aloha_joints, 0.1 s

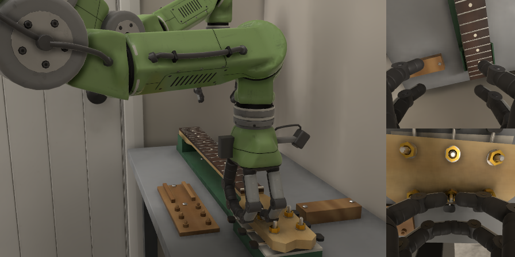R joints -19 -40 78 53 144 112 -112, 393 -88 914, -1 0 -100, 8 -100 0, 7, tips 19 -10 131, 18 13 131, -18 5 129, -18 -5 129. L joints 28 3 45 65 119 149 76, 482 413 1014, 0 0 -100, -97 26 0, 66, tips 19 41 146, 18 -41 146, -18 -41 146, -18 41 146. Torso joints 848. Base. Camera 159 -706 1222, 22 94 -24, 97 -23 0
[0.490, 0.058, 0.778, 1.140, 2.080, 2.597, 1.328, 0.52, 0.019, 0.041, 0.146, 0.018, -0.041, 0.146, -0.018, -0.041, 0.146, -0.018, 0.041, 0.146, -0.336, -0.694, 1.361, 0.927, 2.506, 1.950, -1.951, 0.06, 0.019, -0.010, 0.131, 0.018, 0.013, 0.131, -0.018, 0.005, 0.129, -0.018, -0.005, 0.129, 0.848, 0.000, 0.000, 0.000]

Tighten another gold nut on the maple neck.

[0.490, 0.058, 0.778, 1.140, 2.079, 2.597, 1.328, 0.53, 0.019, 0.041, 0.146, 0.018, -0.042, 0.146, -0.018, -0.042, 0.146, -0.018, 0.042, 0.146, -0.343, -0.674, 1.329, 0.950, 2.498, 1.967, -1.735, 0.00, 0.019, 0.006, 0.118, 0.018, -0.013, 0.113, -0.018, -0.015, 0.113, -0.018, 0.015, 0.113, 0.847, 0.000, 0.000, 0.000]
